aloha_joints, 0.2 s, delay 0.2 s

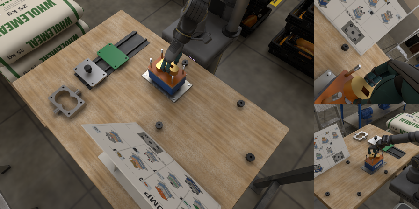R joints 16 -22 43 132 -8 32 36, 380 151 973, 1 -2 -100, 100 -3 1, 26, tips 12 20 104, 18 58 105, 4 59 106. Torso joints 486. Base. Camera 743 451 1603, -30 -32 -90, -70 71 -2
[0.273, -0.384, 0.749, 2.302, -0.140, 0.564, 0.633, 0.33, 0.012, 0.020, 0.104, 0.018, 0.058, 0.105, 0.004, 0.059, 0.106, 0.486, 0.000, 0.000, 0.000]

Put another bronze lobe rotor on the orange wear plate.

[0.296, -0.371, 0.781, 2.324, -0.161, 0.528, 0.664, 0.14, 0.015, 0.044, 0.096, 0.017, 0.042, 0.100, 0.003, 0.050, 0.102, 0.486, 0.000, 0.000, 0.000]
